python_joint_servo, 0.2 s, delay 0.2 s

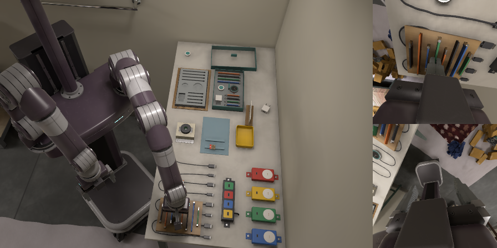R joints -10 -2 36 118 1 28 10, 320 -135 1053, 0 0 -100, 0 -100 0, 94. L joints -18 65 16 65 0 35 150, 521 45 863, 0 0 -100, 73 68 0, 3. Torso joints 803. Base. Camera 853 -194 2146, -41 36 -84, 66 75 0
right.servo_j([-0.177, -0.034, 0.628, 2.061, 0.009, 0.489, 0.169])
right.gripper.move(0.094)
left.servo_j([-0.308, 1.127, 0.274, 1.136, 0.001, 0.609, 2.625])
left.gripper.move(0.003)
torso.move(0.803)
base.move(0.000, 0.000, 0.000)

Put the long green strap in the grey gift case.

right.servo_j([-0.178, -0.034, 0.628, 2.061, 0.009, 0.490, 0.171])
left.servo_j([-0.284, 0.961, 0.319, 1.287, -0.004, 0.583, 2.553])
left.gripper.move(0.000)
